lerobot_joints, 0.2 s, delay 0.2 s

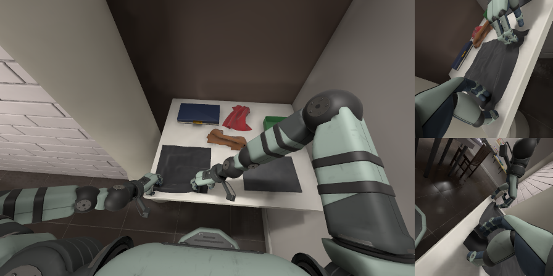R joints 108 3 30 115 -8 7 -85, 338 40 21, 0 1 -100, -1 100 1, 45, tips 13 11 105, 20 68 105, 5 68 105, -8 34 55. L joints 98 82 32 142 3 44 -96, 318 234 21, 1 -1 -100, -95 33 -1, 31, tips 12 -18 105, 20 -61 105, 5 -61 105, -8 -34 55. Torso joints 786. Base. Head 5 54. Camera 127 8 669, 58 5 -81, 8 -100 0
{"right_j1.pos": 108.4, "right_j2.pos": 3.3, "right_j3.pos": 30.4, "right_j4.pos": 114.5, "right_j5.pos": -7.9, "right_j6.pos": 7.3, "right_j7.pos": -85.1, "right_grip.pos": 56, "right_thumb_x.pos": 12.8, "right_thumb_y.pos": 10.7, "right_thumb_z.pos": 104.7, "right_index_x.pos": 20.2, "right_index_y.pos": 68.0, "right_index_z.pos": 104.8, "right_middle_x.pos": 5.3, "right_middle_y.pos": 68.2, "right_middle_z.pos": 105.1, "right_ring_x.pos": -8.4, "right_ring_y.pos": 33.5, "right_ring_z.pos": 55.1, "left_j1.pos": 97.6, "left_j2.pos": 81.8, "left_j3.pos": 31.9, "left_j4.pos": 141.7, "left_j5.pos": 2.9, "left_j6.pos": 44.2, "left_j7.pos": -95.7, "left_grip.pos": 38, "left_thumb_x.pos": 12.5, "left_thumb_y.pos": -17.5, "left_thumb_z.pos": 104.5, "left_index_x.pos": 19.6, "left_index_y.pos": -60.6, "left_index_z.pos": 105.3, "left_middle_x.pos": 5.3, "left_middle_y.pos": -60.8, "left_middle_z.pos": 105.1, "left_ring_x.pos": -8.1, "left_ring_y.pos": -33.6, "left_ring_z.pos": 55.4, "t1.pos": 786.4, "forward.pos": 0.0, "left.pos": 0.0, "turn_left.pos": 0.0, "pan.pos": 4.6, "tilt.pos": 54.4}

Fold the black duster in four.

{"right_j1.pos": 112.3, "right_j2.pos": 4.0, "right_j3.pos": 31.4, "right_j4.pos": 117.0, "right_j5.pos": -7.1, "right_j6.pos": 6.2, "right_j7.pos": -83.1, "right_grip.pos": 55, "right_thumb_x.pos": 12.9, "right_thumb_y.pos": 10.8, "right_thumb_z.pos": 104.8, "right_index_x.pos": 19.4, "right_index_y.pos": 68.7, "right_index_z.pos": 105.5, "right_middle_x.pos": 5.3, "right_middle_y.pos": 67.6, "right_middle_z.pos": 105.2, "right_ring_x.pos": -8.4, "right_ring_y.pos": 33.5, "right_ring_z.pos": 55.1, "left_j1.pos": 102.1, "left_j2.pos": 84.6, "left_j3.pos": 33.1, "left_j4.pos": 144.1, "left_j5.pos": 11.2, "left_j6.pos": 44.2, "left_j7.pos": -91.0, "left_grip.pos": 37, "left_thumb_x.pos": 12.5, "left_thumb_y.pos": -18.5, "left_thumb_z.pos": 104.5, "left_index_x.pos": 19.6, "left_index_y.pos": -60.7, "left_index_z.pos": 105.2, "left_middle_x.pos": 5.2, "left_middle_y.pos": -60.3, "left_middle_z.pos": 104.4, "left_ring_x.pos": -8.1, "left_ring_y.pos": -33.7, "left_ring_z.pos": 54.9, "t1.pos": 786.4, "forward.pos": 0.0, "left.pos": 0.2, "turn_left.pos": 0.0, "pan.pos": 4.6, "tilt.pos": 54.4}
